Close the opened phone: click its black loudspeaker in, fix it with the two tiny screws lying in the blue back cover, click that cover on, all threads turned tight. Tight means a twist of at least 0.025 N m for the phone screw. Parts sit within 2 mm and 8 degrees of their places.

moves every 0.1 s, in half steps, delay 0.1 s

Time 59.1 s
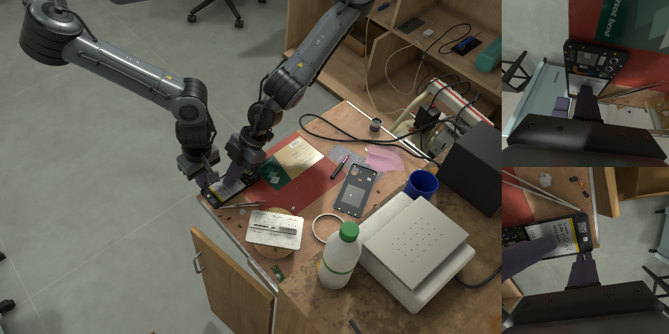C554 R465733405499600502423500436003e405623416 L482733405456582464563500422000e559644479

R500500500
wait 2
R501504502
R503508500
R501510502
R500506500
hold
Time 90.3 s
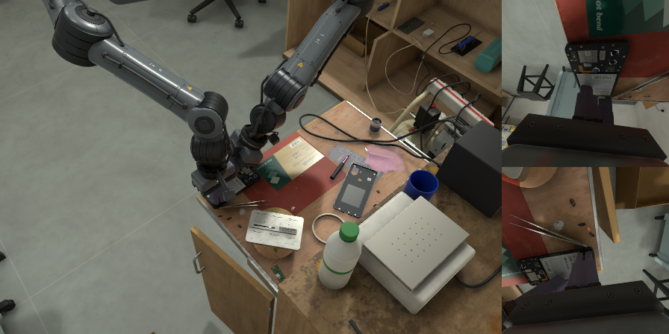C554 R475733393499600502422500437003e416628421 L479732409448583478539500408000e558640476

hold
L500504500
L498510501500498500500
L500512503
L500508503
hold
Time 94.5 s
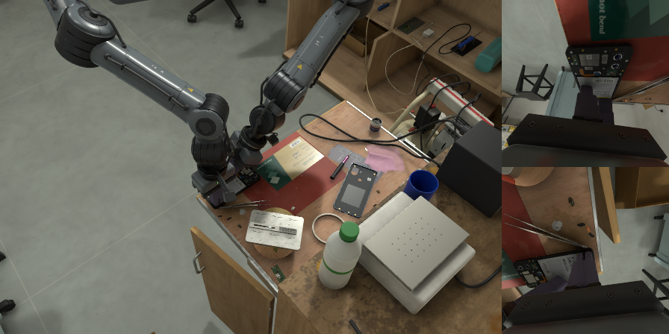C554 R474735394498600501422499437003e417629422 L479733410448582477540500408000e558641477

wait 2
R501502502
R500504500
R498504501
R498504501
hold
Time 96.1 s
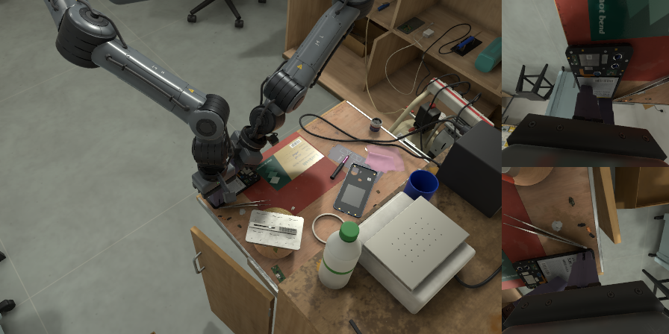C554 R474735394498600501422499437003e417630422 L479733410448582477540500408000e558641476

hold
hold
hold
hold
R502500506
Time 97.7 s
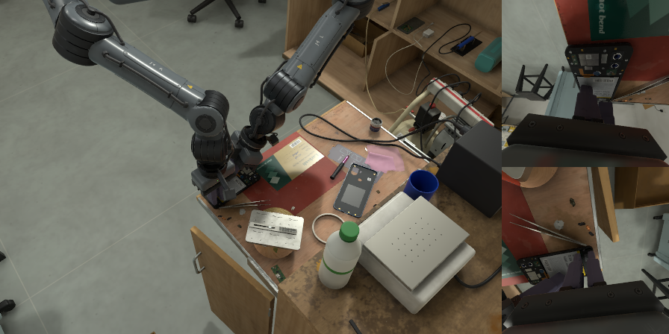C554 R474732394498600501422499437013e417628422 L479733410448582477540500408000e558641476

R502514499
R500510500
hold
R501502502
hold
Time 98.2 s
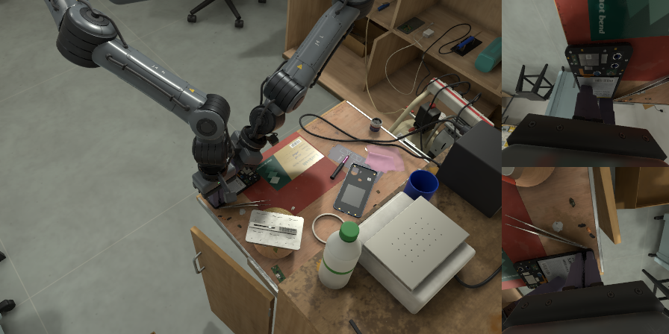C554 R475735393498600501422499437007e418630422 L479733410448582477540500408000e558641476

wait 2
R500500500500500500503
R500500500500500500503
R500500500500500500503
R498500501500500500503
R498500501500500500503
R500500500500500500496
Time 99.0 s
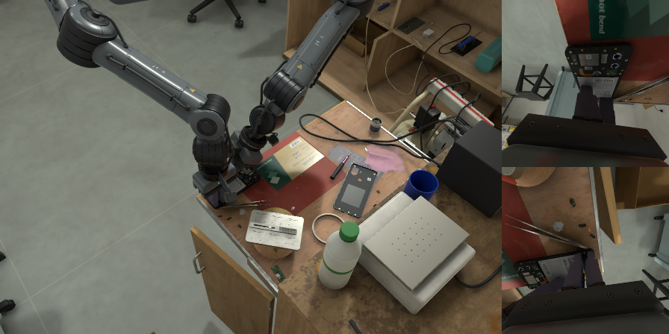C554 R475735394498600501422499437010e418630422 L479733410448582477540500408000e558641476

hold
hold
hold
hold
R500500500500500500497
hold
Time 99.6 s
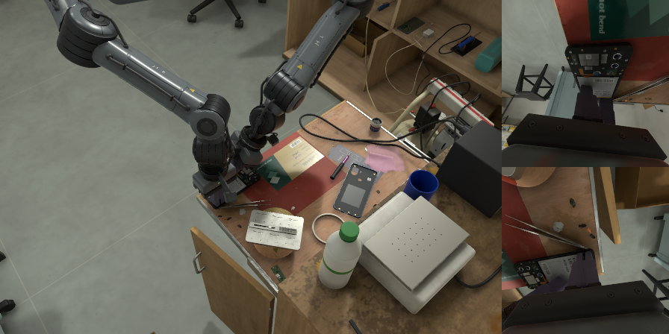C554 R475735393498600501422499437003e418630422 L479733410448582477540500408000e558641476

R500500500500500500505
R498500501500500500504
hold
R500500500
hold
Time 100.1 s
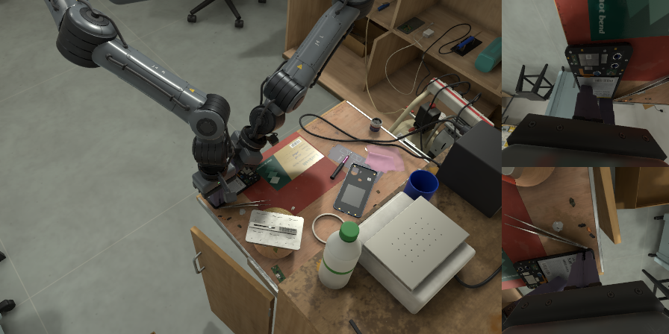C554 R475735393498600501422499437004e418630422 L479733410448582477540500408000e558641476

hold
hold
hold
hold
hold
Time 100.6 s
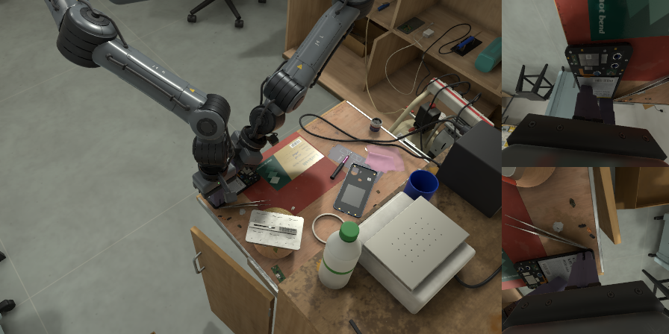C554 R475735393498600501422499437003e418630422 L479733410448582477540500408000e558641476

R500498500
hold
hold
hold
hold
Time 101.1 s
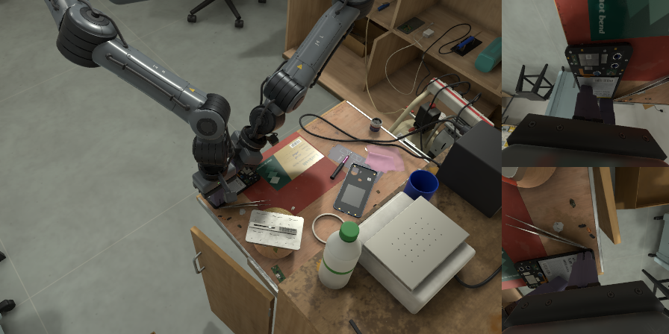C554 R475735393498600501422499437002e418629422 L479733410448582477540500408000e558641476

hold
hold
L500500500500500500500
hold
hold
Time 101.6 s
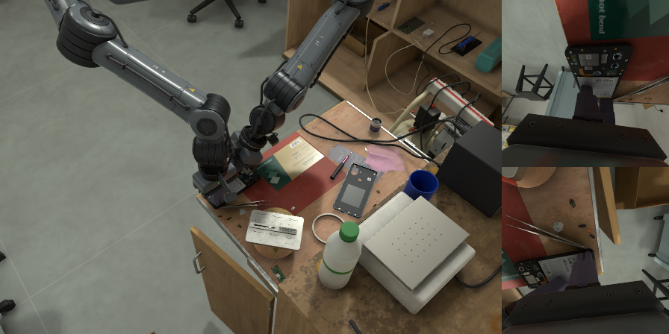C554 R475735393498600501422499437002e418630422 L479733410448582477540500408000e558641477

hold
hold
hold
hold
hold
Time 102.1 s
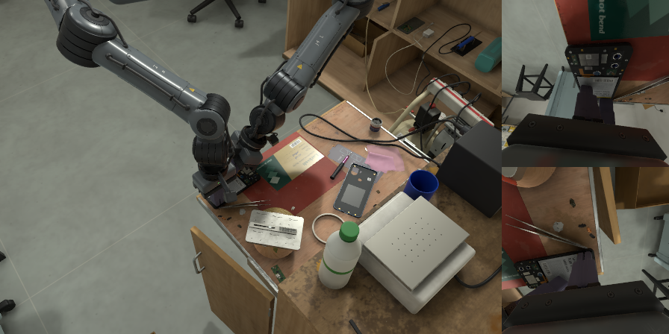C554 R475735393498600501422499437002e418629422 L479733410448582477540500408000e558641477

hold
hold
R500500500500500500507
hold
hold
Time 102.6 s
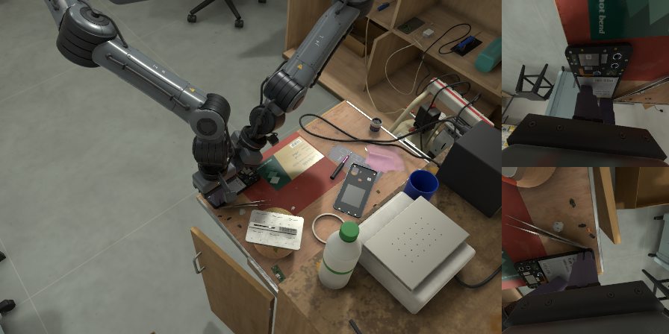C554 R475735393498600501422499437002e418629422 L479733410448582477540500408000e558641476

hold
hold
hold
hold
hold
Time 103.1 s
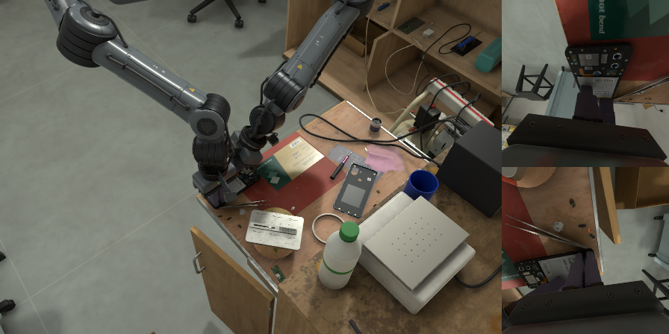C554 R475735393498600501422499437008e418629422 L479733410448582477540500408000e558641476

R500502503
hold
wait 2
R500502500
R500504500
hold
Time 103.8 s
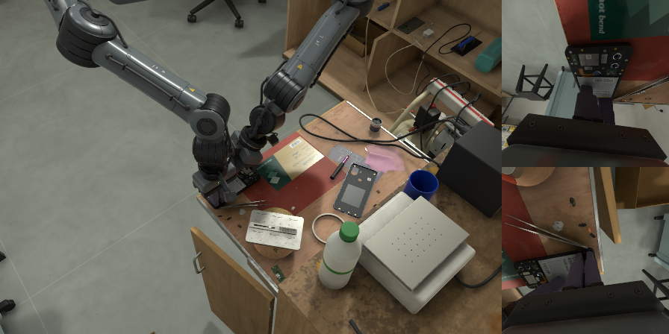C554 R475735394498600501422499437008e418630422 L479733410448582477540500408000e558641476

R500502500
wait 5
R500502500500500500503
R500502500500500500503
R500502500500500500503
R500502500500500500503
R501502502500500500496
hold
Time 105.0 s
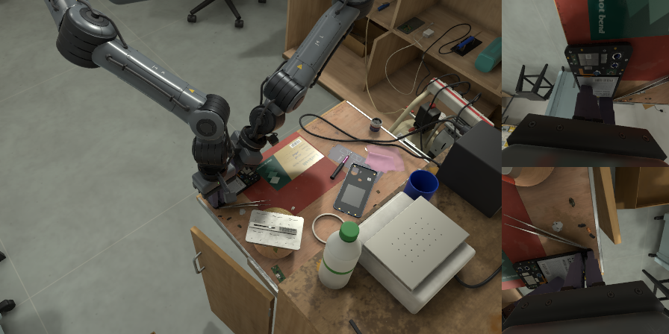C554 R475735393498600501422499437010e418630422 L479733409448582477540500408000e558641476

hold
hold
hold
hold
R498500501
hold
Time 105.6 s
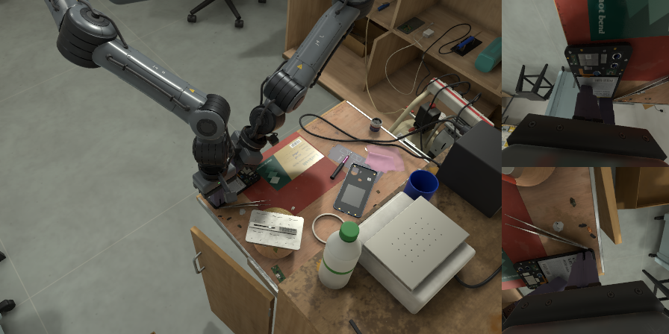C554 R475735394498600501422500437003e418630422 L479733409448582477540500408000e558641476

R498498501500500500497
R500496500
R500498500500500500503
hold
hold
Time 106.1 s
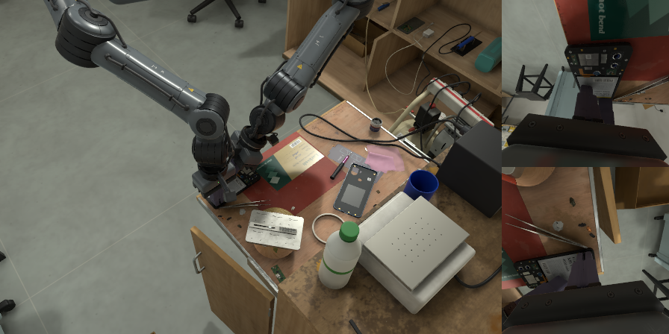C554 R475735394498600501422499437003e417629422 L479733409448582477540500408000e558641476

hold
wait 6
R499500498
hold
hold
hold
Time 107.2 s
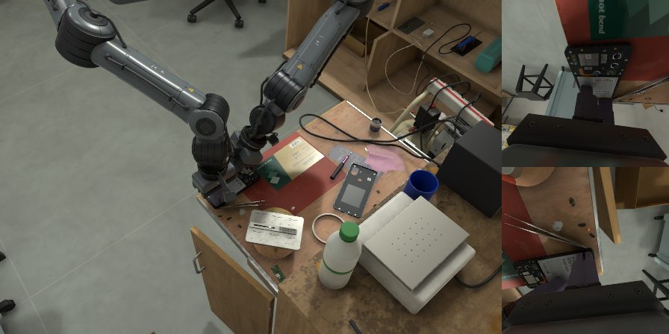C554 R475735394498600501422500437003e417629422 L479733409448582477540500408000e558641476

R502500499
R500500497502500499500
hold
hold
hold
R501500502498500501500
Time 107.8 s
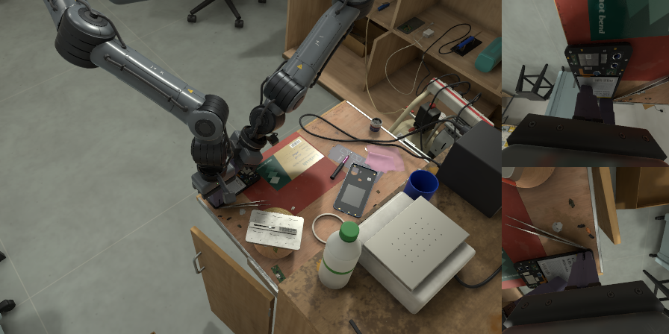C554 R475735393499600502422500437003e417630422 L479733410448582477540500408000e558641477

R500500503497500503500
hold
hold
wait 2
R500500500503500500500
hold
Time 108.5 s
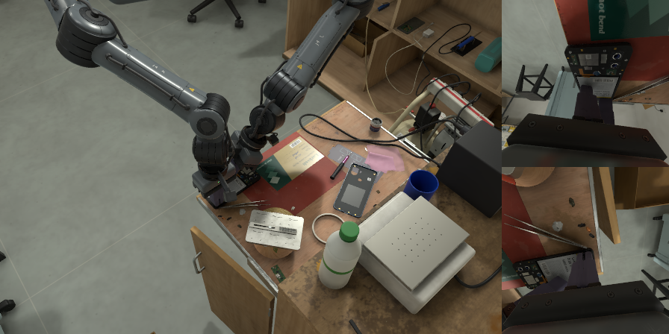C554 R475735393498600500422499437003e418629422 L479733410448582477540500408000e558641476

hold
hold
hold
R500500500499500498500
hold
R500500500499500498500
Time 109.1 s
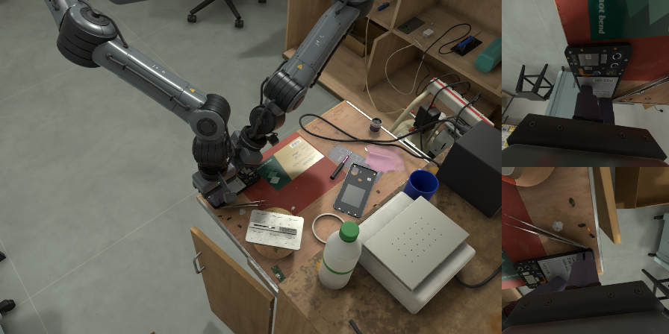C554 R475735394498600501422499437003e418630422 L479733410448582477540500408000e558641476

hold
R500500500
hold
hold
R500500500500500503500
hold
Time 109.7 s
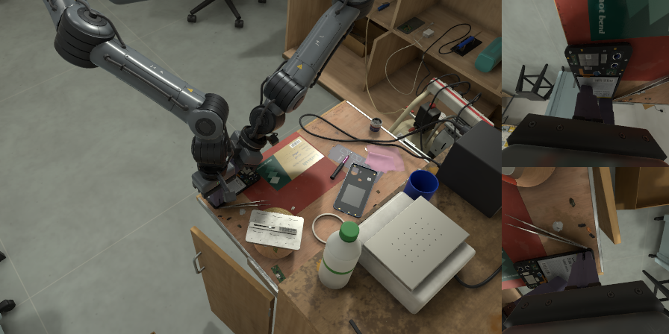C554 R475735393499600501422499437003e417629422 L479733409448582477540500408000e558641476

hold
R499500498
hold
hold
R500500500502500499500
R500500500503500497500
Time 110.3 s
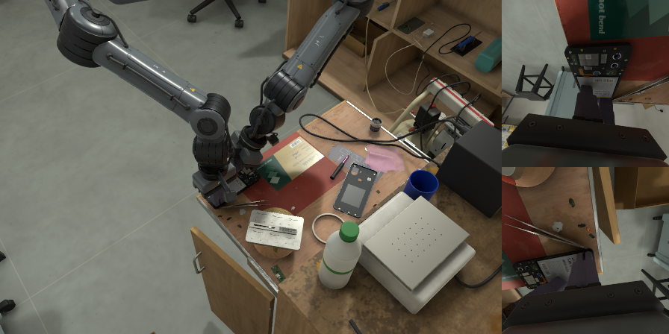C554 R475735393498600501422499437003e418630422 L479733410448582477540500408000e558641476

hold
hold
hold
R500500500498500501500
R500500500497500500500
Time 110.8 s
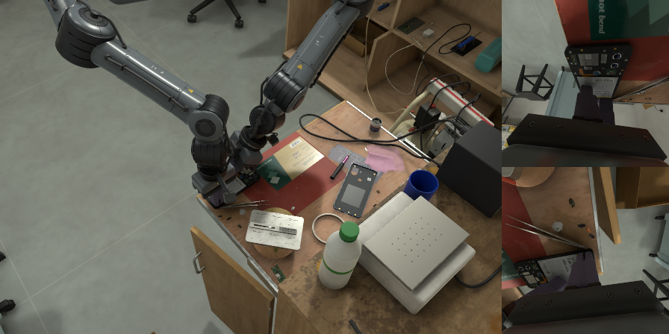C554 R475735393499600502422500437003e417630422 L479733409448582477540500408000e558641476

R500500500497500500500
hold
hold
R500500500501500502500
R500500500503500503500
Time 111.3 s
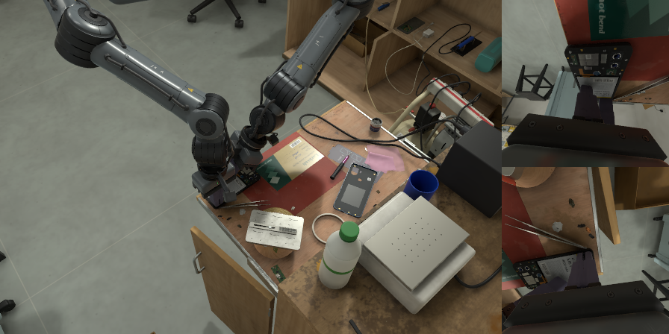C554 R475735393498600500422499437003e417629422 L479733410448582477540500408000e558641476

hold
R498500501
R498500501
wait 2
R500502500
hold
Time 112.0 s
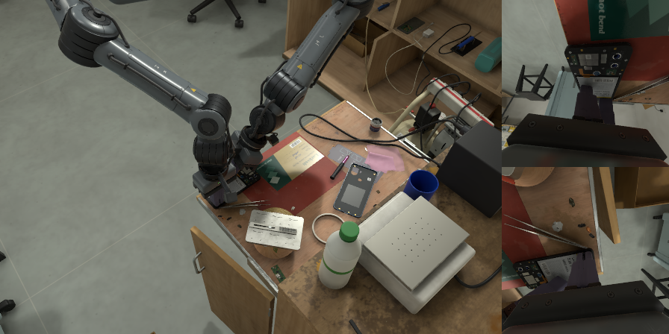C554 R475735393497600501422499437003e418630423 L479733410448582477540500408000e558641476

R500502500
R499502498
hold
hold
hold
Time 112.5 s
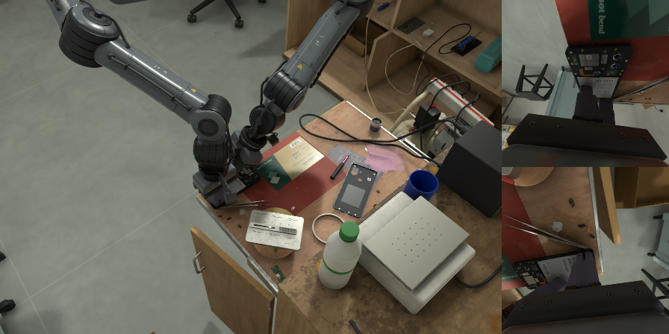C554 R475735393497600501422499437003e419630423 L479733410448582477540500408000e558641476

hold
hold
hold
hold
R500502500500500500510
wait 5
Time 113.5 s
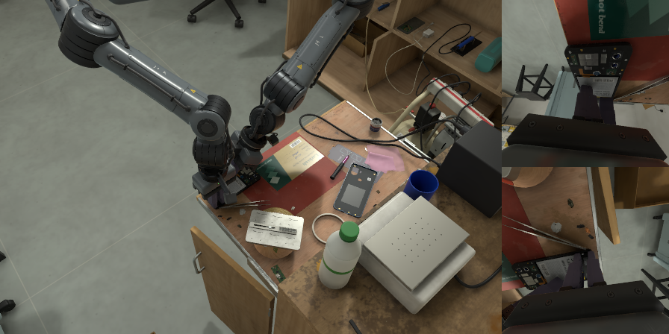C554 R474735393497600501422499437013e418630423 L479733409448582477540500408000e558641477

R500498503
R500492503
R501486502
R500484500
R500488500
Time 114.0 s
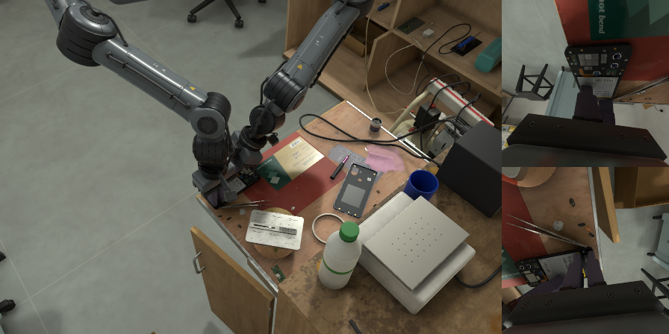C554 R475733393497600502422499437013e418629422 L479733409448582477540500408000e558641476

hold
hold
hold
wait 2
R503478500500498497513 L501490502
R505458503499494496500 L505476503
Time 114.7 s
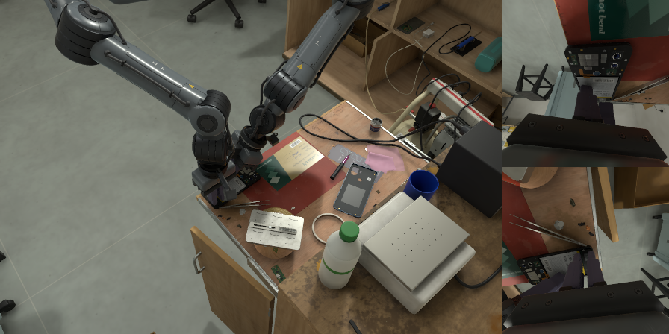C554 R475732394497600502422499437013e418628422 L479733410448582477540500408000e558641476

R511454504497486490500 L518466503
R519458507496478483500 L535464507502498499522
R522460510494474481500 L554468514505494496500
R524460513493472480500 L573474514508490491500
R524460513495472478500 L588482517511486485500e525468529
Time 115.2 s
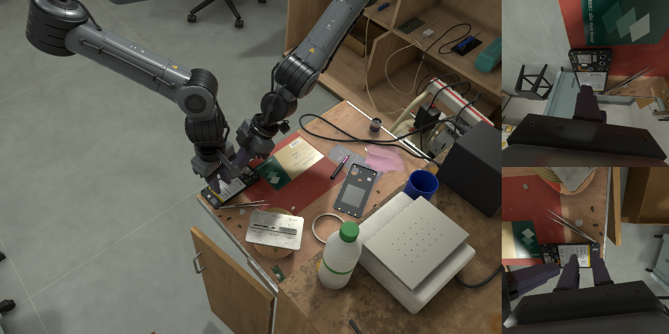C554 R479719395511599498436505424026e409619417 L488724412451584477543501410000e563636482

R523458512495472478500 L595486516514482483500e521462524
R523458512495472478500 L599492518514480483500
R523460512495472478500 L601492520514480483500
R523464515493472480500 L600496522516480481500
R523466515493472480500 L601498520516480481500
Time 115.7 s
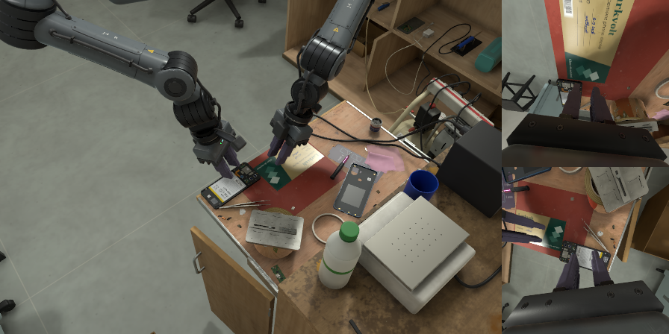C554 R486708399532595498461511409026e397612414 L516721417469593481559503419022e570628490

R523466512495472478500 L601504520516480481500e506482510
R522470513495472478500 L601506520516480481500e504484505
R521474516495472478500 L599508518516482481500e500486500
R523474515495472478500 L599512521514482483500
R523474515493472480500 L598514519514480483500
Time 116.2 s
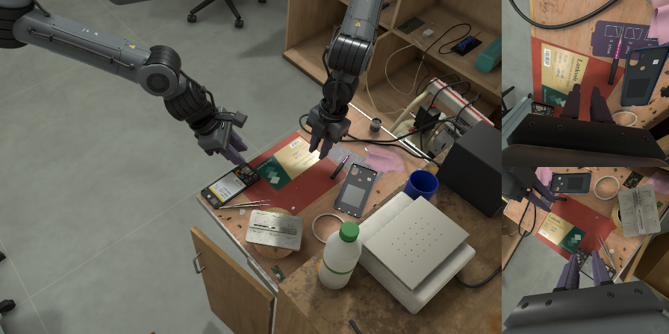C554 R492699403550586503489510401026e389610413 L544722422488599491574503432022e571624493

R521476516494472481500 L593516520514480483500
R521476516496472480500 L564522514510488487500
R520476514495472478500 L533530508505494493500
R519476516495472478500 L511520501
R519476516496474480500 L503506500502500499500
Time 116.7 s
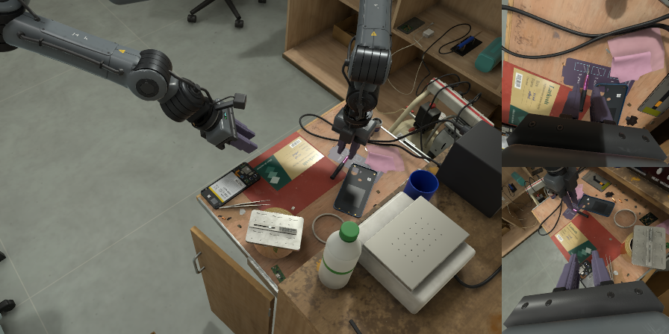C554 R498692407564576514518503402026e385611412 L562728426500600500582500442022e571625492

R513486510497486487500
R504496502499496496500 L499500498
hold
hold
R500500500
hold
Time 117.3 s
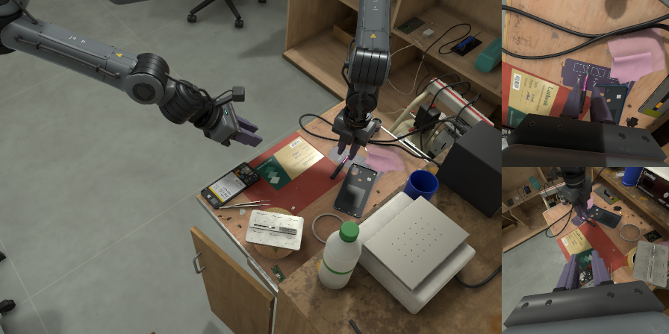C554 R500690409568571519527500404026e383613412 L562728426500600500582500442022e570625491

hold
L500512500500500500495
L501524502
L501526502500498500500
L501524502
L500522500
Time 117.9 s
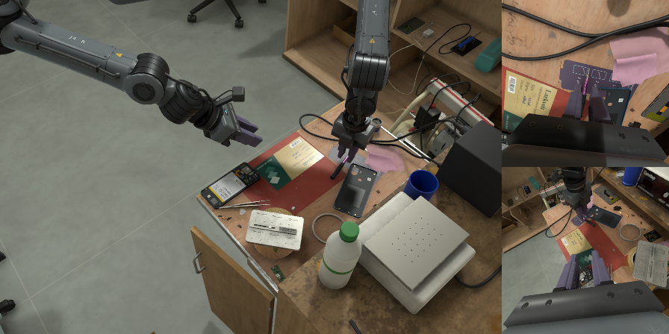C554 R500690409568571519527500404026e383613412 L562733426500600500582500443017e570627490

L500518500
L500510500
hold
hold
L500500500500500500494
hold
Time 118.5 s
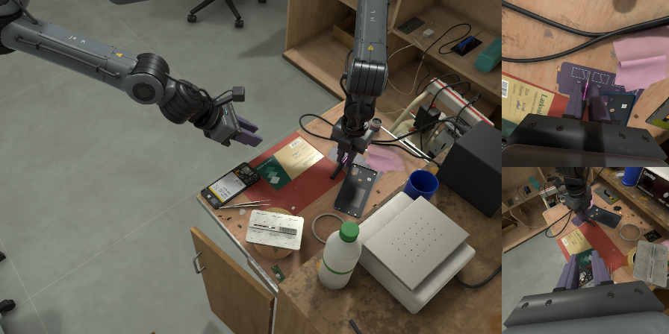C554 R500690409568571519527500404026e383613412 L562736426500600500582500443017e569629489

hold
hold
L500500500500500500496
L500500500500500500497
L500500500500500500497
hold
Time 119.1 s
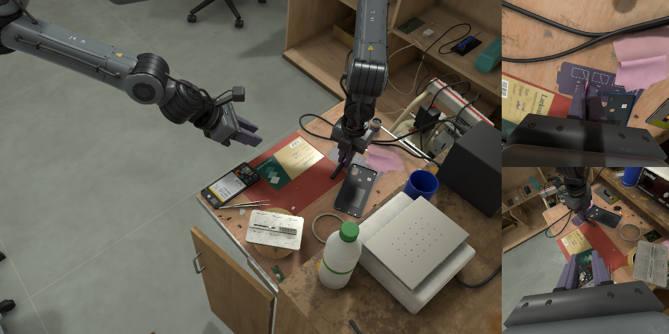C554 R500690409568571519527500404026e383613412 L562736426500600500582500443008e569629489

hold
L500500500500500500497
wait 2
R501502502 L500476500e504482507
R503502500 L499452498e506470510
R504502499 L495446497497504503500
R503504500 L483456496495508507500
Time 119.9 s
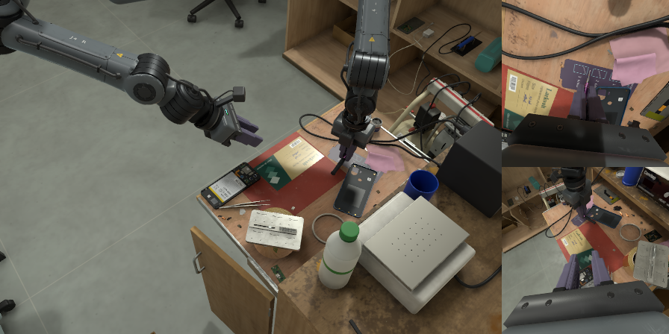C554 R501690409568571519527500404026e384613412 L561730426500600499582500442008e570626490

R501504502 L468466490490514513500
R501502502 L456474485487518519500
R503502500 L449478483486522520500
R503502500 L446480483484524521500
R503502500 L443482483485524523500
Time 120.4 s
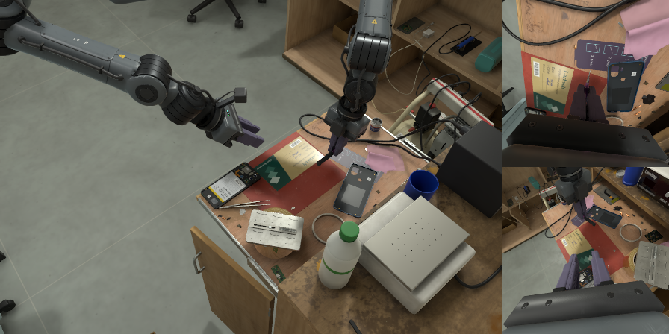C554 R501691409568571519527500404026e384613412 L550721423484598490571504429008e573623496

R503502500 L445480484485522523500
R503502500 L445480484485522523500e504500507
R503504503 L446480486483522523500e506500508
L446480483483524523500
R501502502 L446480486485524523500
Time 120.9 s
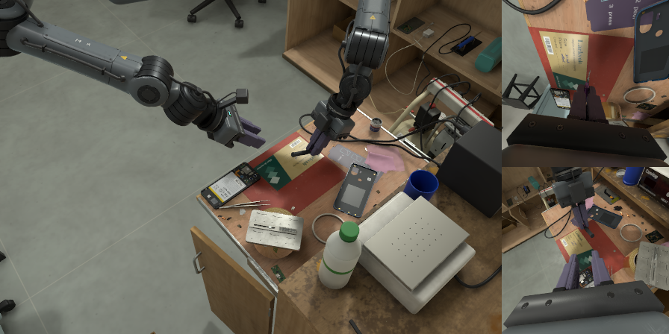C554 R502692409568571519527500404026e385614412 L535716418460590482552506415008e574624499

R503502500 L446478486485522523500
R503502500 L447478484484522521500
R504502502 L447480487484522521500
R503502500 L450480487484522521500
L469486492490514513500
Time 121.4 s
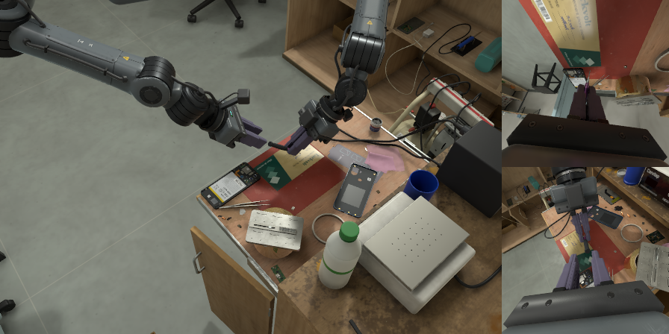C554 R503692410568571519527500404026e386614412 L520710415438576481531501405008e574627498

L490496498
hold
hold
hold
hold
R514516504
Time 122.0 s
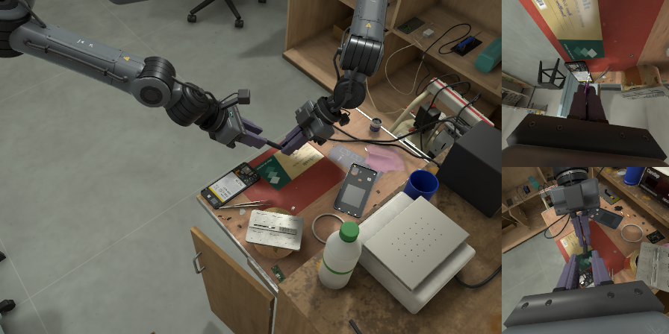C554 R503692410568571519527500404026e386615412 L517709414435574482527500404008e573628497

R529530509e535512504
R534536513e538516505
R533534508e535522504
R531536508e535528507
R529532509
